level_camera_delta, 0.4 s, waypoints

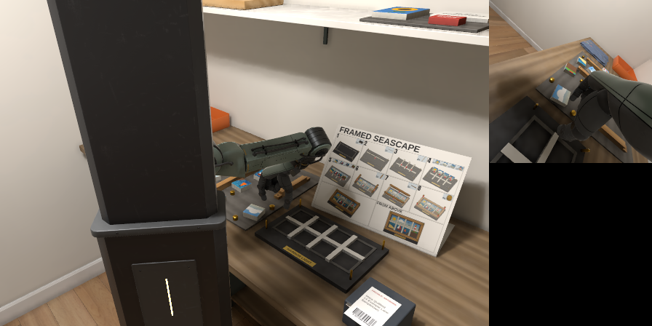R 79 700 1046, -1 100 -2, -80 1 60, 43, tips 19 14 149, 20 100 150, 8 52 90, -13 48 79. Base. Camera 782, -1 47 88, 100 3 0

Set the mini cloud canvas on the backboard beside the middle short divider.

R429509522503491499499t500501500i500499500m500501500r500500501 B500500500
